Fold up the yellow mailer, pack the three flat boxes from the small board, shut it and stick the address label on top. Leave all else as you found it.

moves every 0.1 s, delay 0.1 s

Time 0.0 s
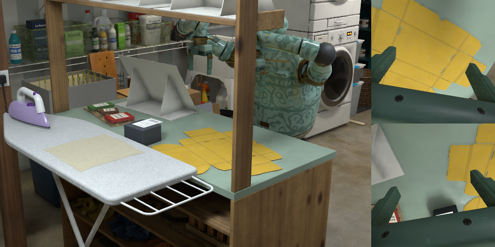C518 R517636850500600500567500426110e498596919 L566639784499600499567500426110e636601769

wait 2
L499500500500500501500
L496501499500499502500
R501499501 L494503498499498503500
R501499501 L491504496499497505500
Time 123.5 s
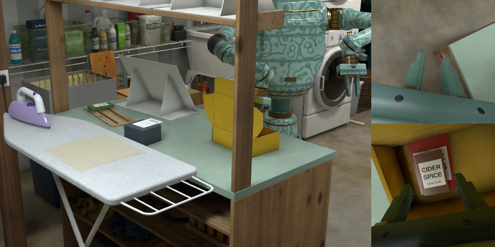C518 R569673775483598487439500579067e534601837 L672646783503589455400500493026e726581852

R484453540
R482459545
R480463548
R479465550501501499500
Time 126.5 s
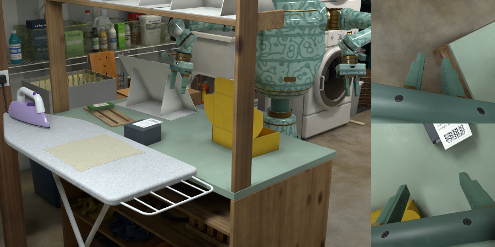C518 R491646802482598489447500585079e490585880 L672646784503589455400500493026e725581854

B481486502
B477484502
B473482502
R499499502 B470480503
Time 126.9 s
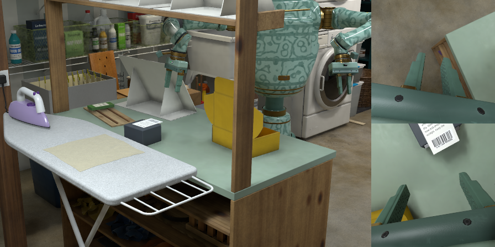C518 R485646809482598489447500585079e484585887 L665646792503589455400500493026e718581862

B467478503
B464477503
B462475503
B460473503
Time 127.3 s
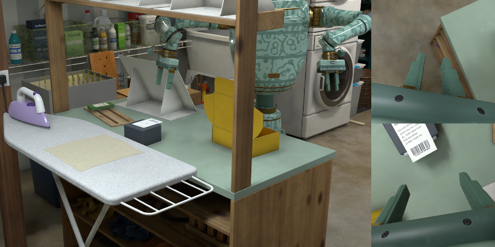C518 R475646821482598489446500584079e473585900 L655646806504589455400500492026e708581877

B458472503
B457472503
B457471504
B457471504
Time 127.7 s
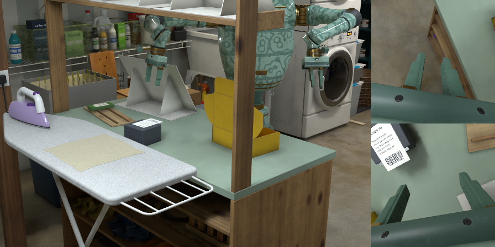C518 R461646837482598489445500584079e459585915 L642646824504589455400500491026e694581894

B457471503
B457471503
B458472504
B459473504
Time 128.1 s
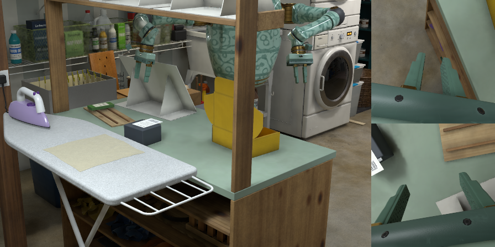C518 R448646853483598488444500583079e445585931 L629646842505589455401500490026e680581913

B461474503
B463476503
B465477503
B468478502
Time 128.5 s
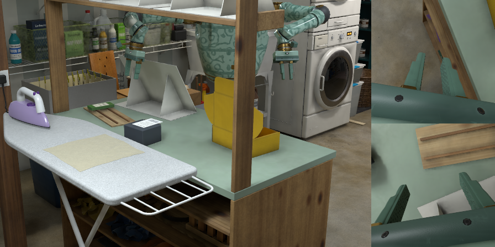C518 R435646867483598488443500582079e431585945 L616646858505589455401500489026e667581930

B471481502
B474483502
B478485502
B482488502
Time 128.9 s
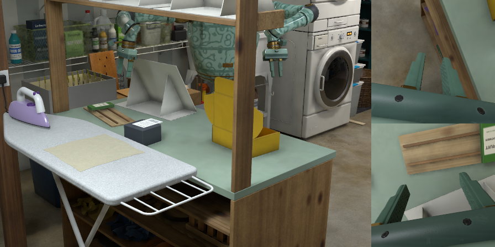C518 R425646878483598488443500582079e421585956 L606646870506589455401500488026e656581942

B486491501
B489493501
B493496501
hold
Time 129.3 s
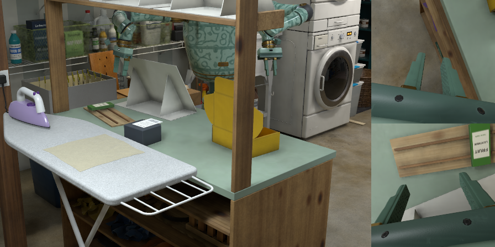C518 R421646884483598488442500582079e416585962 L602646876506589455401500488026e651581949

hold
B499499500
B498498500
B497498500
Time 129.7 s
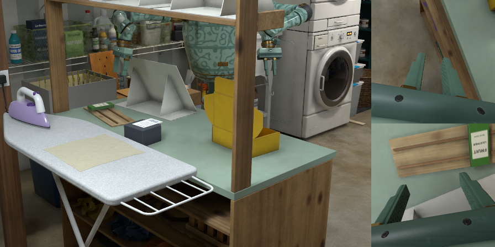C518 R420646884483598488442500582079e415585962 L602646877506589455401500487026e651581949

B496498500
B496497500
B495496501
B494496501
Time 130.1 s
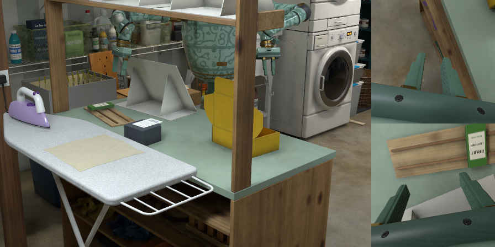C518 R419645886483598488442500582079e414585964 L600646878506589455401500487026e649581951

B494496500
B493495500
B492495501
B492495501
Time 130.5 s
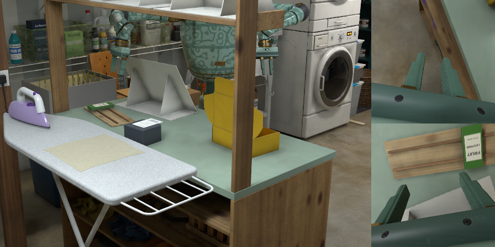C518 R417646888483598488442500582079e412585966 L598646881506589455401500487026e647581953

B492495501
B492494501
B491494500
B491494500
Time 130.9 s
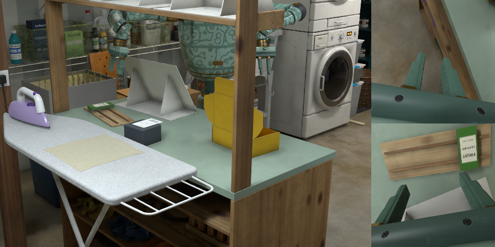C518 R414645891483598488442500581079e409585969 L595646884506589455401500487026e644581957

B491494501
B491494501
B492495501
B492495501
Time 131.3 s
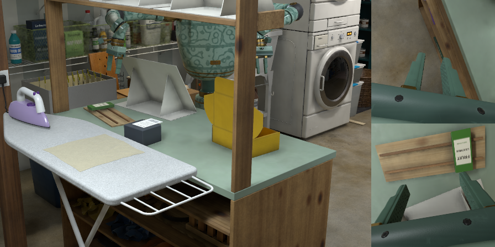C518 R411646894483598488442500581079e406585972 L592646888506589455401500487026e641581961

B492495500
B493495500
B493495501
B493496501
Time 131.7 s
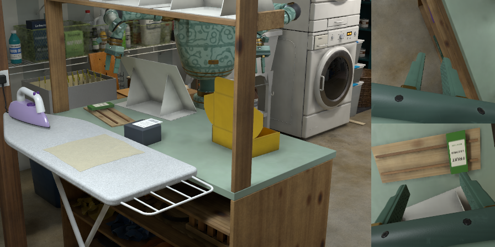C518 R408646897483598488442500581079e403585975 L590646891506589455401500487026e639581964

B494496500
B495496500
B496497501
B497498501
